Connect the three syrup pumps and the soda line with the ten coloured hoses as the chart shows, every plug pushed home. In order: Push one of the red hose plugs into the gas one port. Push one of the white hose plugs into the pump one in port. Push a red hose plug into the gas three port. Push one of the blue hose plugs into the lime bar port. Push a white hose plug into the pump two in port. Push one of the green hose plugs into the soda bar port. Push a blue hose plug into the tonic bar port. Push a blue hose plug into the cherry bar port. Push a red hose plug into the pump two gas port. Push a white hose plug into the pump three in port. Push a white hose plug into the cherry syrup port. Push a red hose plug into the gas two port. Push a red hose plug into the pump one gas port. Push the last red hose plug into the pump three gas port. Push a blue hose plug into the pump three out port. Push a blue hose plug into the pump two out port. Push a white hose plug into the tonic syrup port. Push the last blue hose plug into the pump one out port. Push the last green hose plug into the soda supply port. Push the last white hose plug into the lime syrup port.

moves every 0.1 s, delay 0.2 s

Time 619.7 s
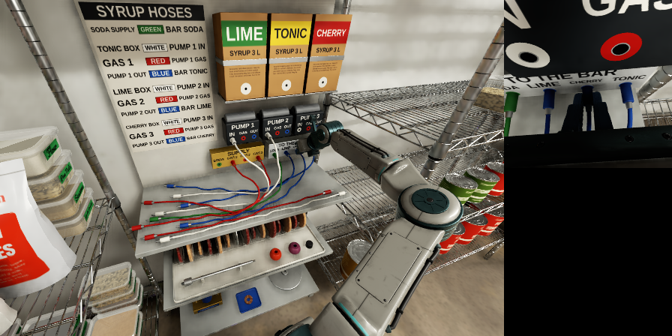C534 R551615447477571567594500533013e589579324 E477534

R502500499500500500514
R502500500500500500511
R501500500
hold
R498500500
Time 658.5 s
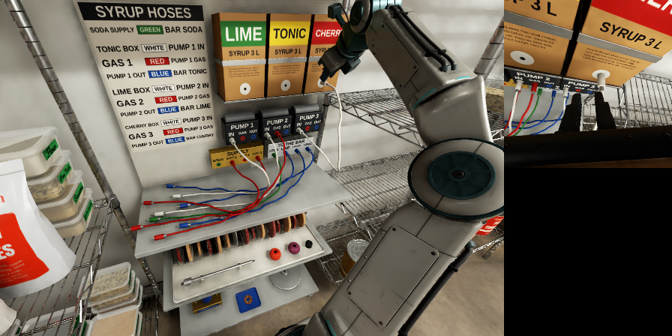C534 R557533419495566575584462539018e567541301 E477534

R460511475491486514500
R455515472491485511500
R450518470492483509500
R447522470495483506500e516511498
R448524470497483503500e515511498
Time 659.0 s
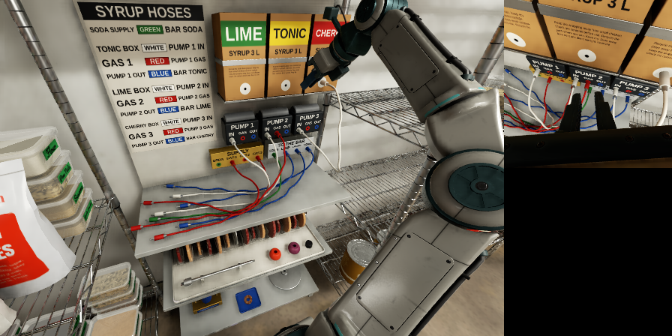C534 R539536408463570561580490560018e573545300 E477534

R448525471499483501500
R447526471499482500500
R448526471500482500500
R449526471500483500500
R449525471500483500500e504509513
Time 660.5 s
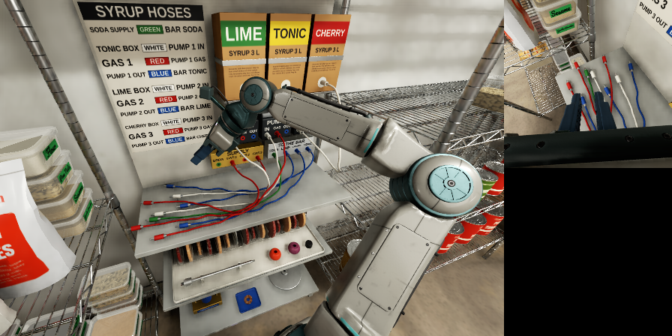C534 R463572364430571505506499600018e574555318 E477534

R463544481500486501500
R471550485500487500500
R477553490500489500500
R484551493500491500500e490523526
R489544496500494500500e492521522
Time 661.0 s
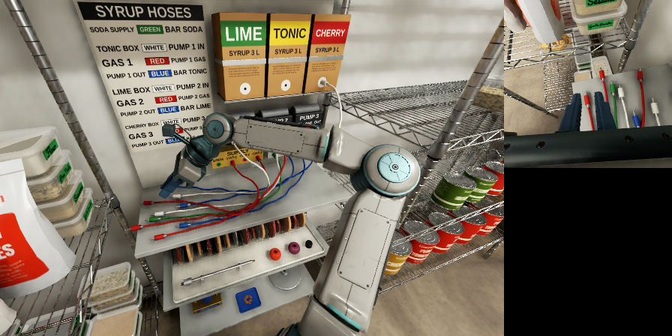C534 R440593352431571484478500597018e563560333 E477534

R493533498500496500500
R496522498500497500500
R498511499
hold
hold
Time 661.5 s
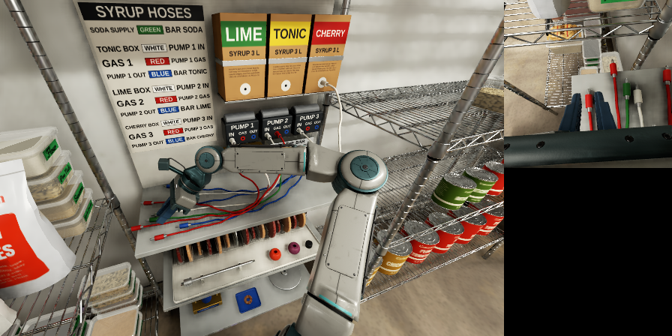C534 R434613349433571476467500594018e559570343 E477534

hold
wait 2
R498511499
R495522497501501500500
R493531496500502500500
R494531497500502500500
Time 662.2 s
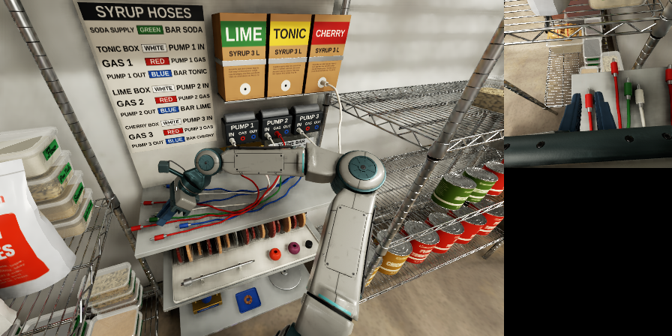C534 R434616349433571476467500594018e559570344 E477534

R497527499
R499519500
R500512500
R500507500
hold
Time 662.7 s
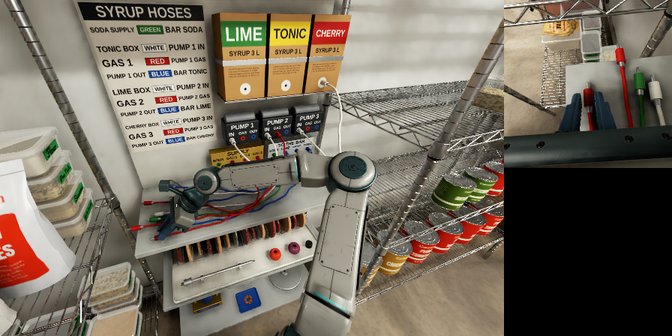C534 R432629348433571478468500595018e556572346 E477534

R500501500
R500501500500500500482
hold
hold
hold
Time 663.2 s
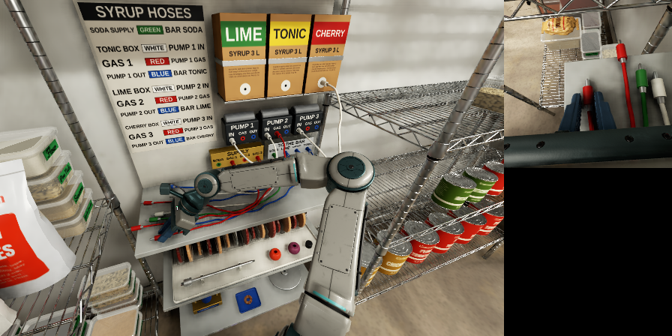C534 R431631348433571478468500595014e556573347 E477534

hold
hold
R500487501
R501471502500501500500
R503454505500504500500
R504446509500506500500
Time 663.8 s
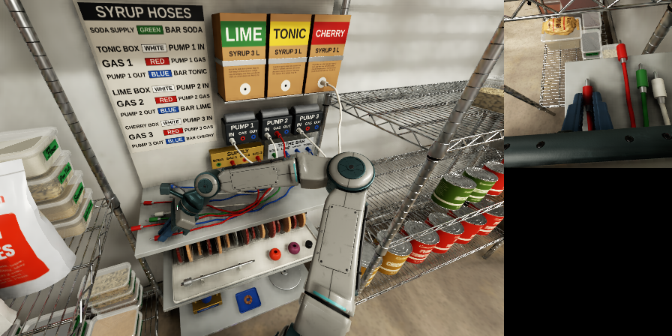C534 R432630348433571477468500595013e556572346 E477534

R505442513500509500500
R506442515500510500500
R508442517500512500500e504477477
R509443518500512501500
R515447521500514501500
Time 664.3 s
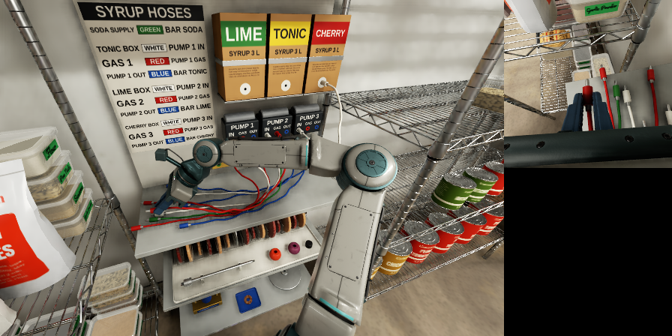C534 R434604353431571486480500598013e559561337 E477534

R521452525500517500500
R528463527500519500500
R532473528500520500500
R537485528500521500500
R539492528500521500500
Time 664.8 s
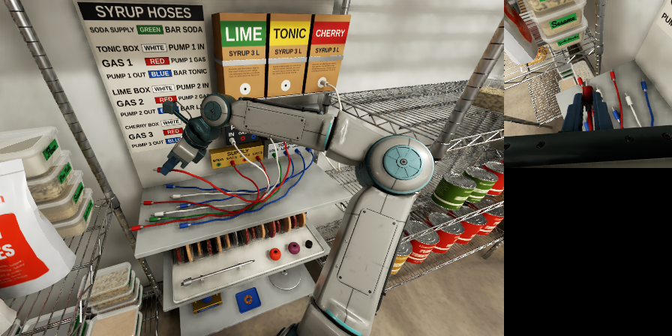C534 R441580363429571502503500600013e562550323 E477534

R540498528500521500500e513491470
R541499528500521500500
R541498528500521500500
R541498527500520499500
R540498527500520499500
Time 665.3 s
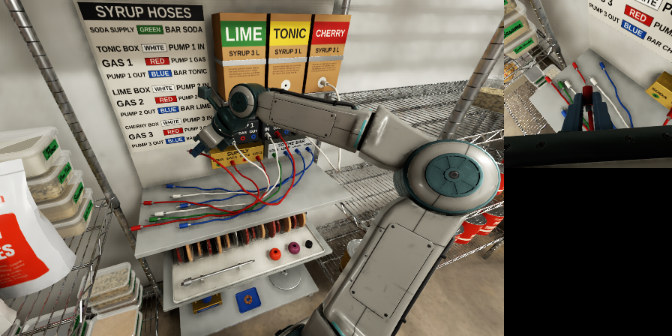C534 R460575377434571527538500593013e568544307 E477534

R541499528500521500500
R541499528501521500500
R541501530501521500500e489489483
R541504532500521500500e486490489
R541509535500521500500e483490495
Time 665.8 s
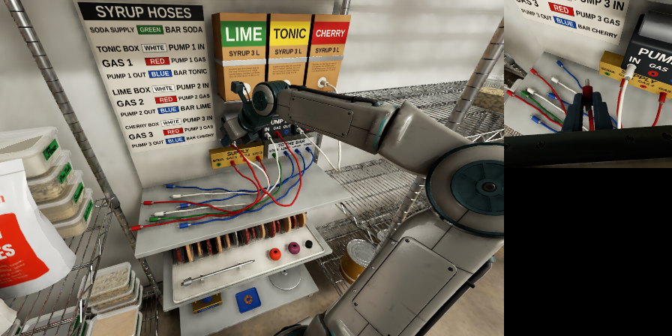C534 R482574392450571550571500571013e566538294 E477534

R540516538500520500500
R535525539500518500500
R523538532499514501500
R509549522499510502500
R496556511499506504500
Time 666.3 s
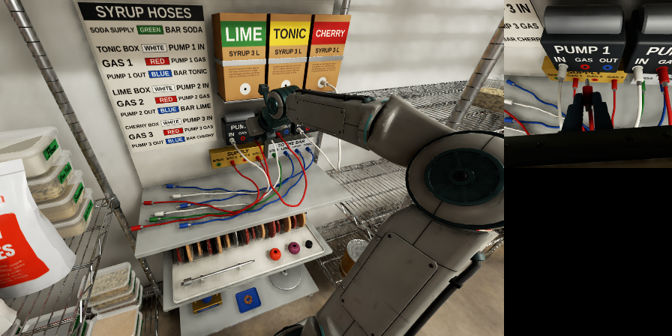C534 R502580410469571564590501543013e558534293 E477534

R488557503499503504500
R484552498499501504500
R484543496499499504500
R488532497499499503500
R493522498499500502500
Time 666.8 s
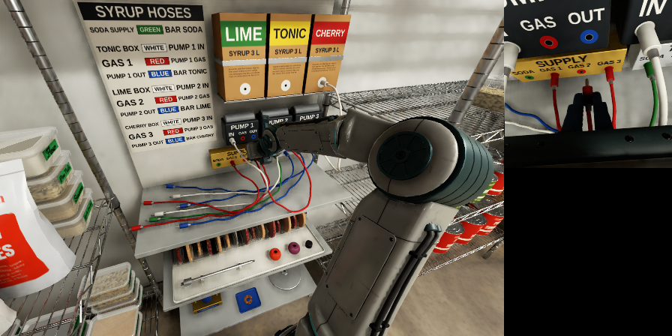C534 R501606415472570565594507533013e552534301 E477534

R496511498
hold
R500501499
hold
hold
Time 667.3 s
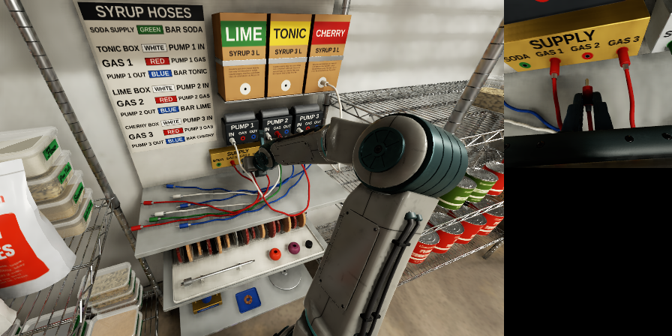C534 R498616414470570564594510533013e549534305 E477534

hold
hold
hold
hold
hold
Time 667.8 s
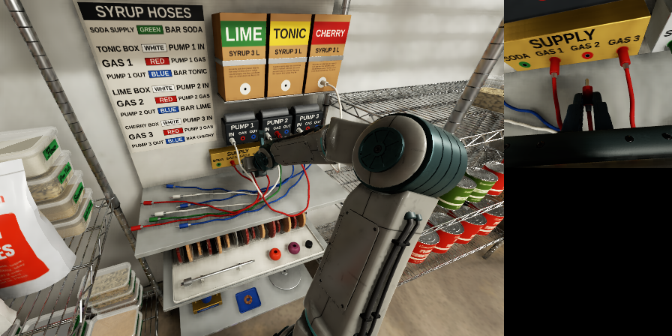C534 R498616414470570564594510533013e549534305 E477534

hold
hold
R498498510
R497496518
R495497522
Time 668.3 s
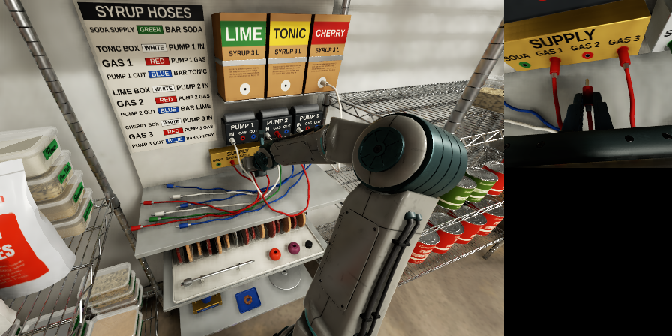C534 R498616414470570564594510533013e549534305 E477534

R495498518
R494499515
R496500512
R497500510
R497500509
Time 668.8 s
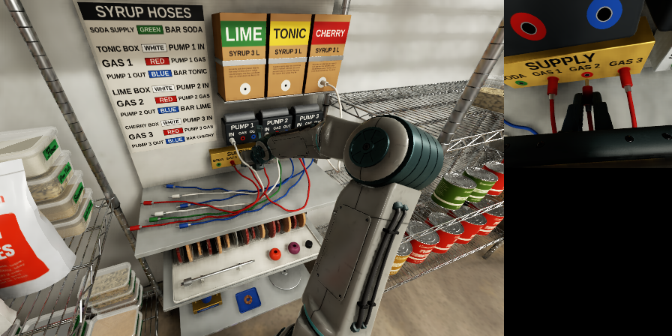C534 R496615423470570564594510533013e549538313 E477534

R496499510
R496499511
R496499510
R496499511
R497499509
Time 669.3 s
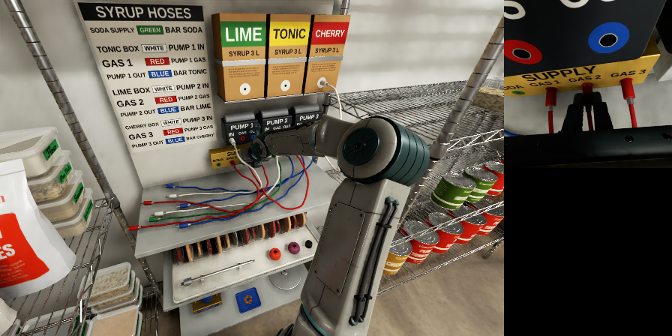C534 R494615427470571563594510533013e548540317 E477534

R496499510
hold
hold
R499500504
R502500499
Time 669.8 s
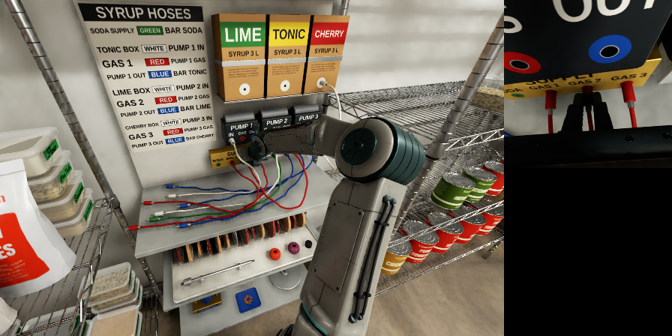C534 R494615428470572563594510533013e548541319 E477534

R502500498
R501500498
hold
R501500498
hold
